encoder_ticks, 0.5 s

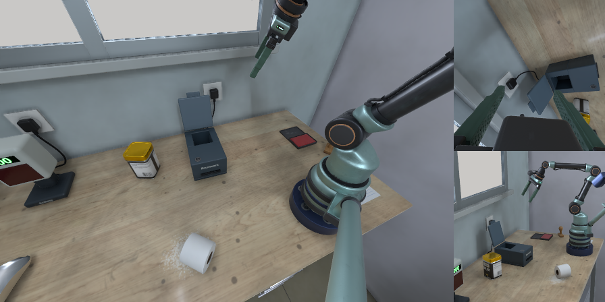R joints 10 -32 119 62 138, 338 -59 365, 50 -9 -86, -44 83 -34, 80. Camera 36 399 511, 49 -53 -69, -73 -68 0
2160,1687,3402,2758,3620,80

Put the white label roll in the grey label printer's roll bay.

2126,1639,3448,2736,3624,80
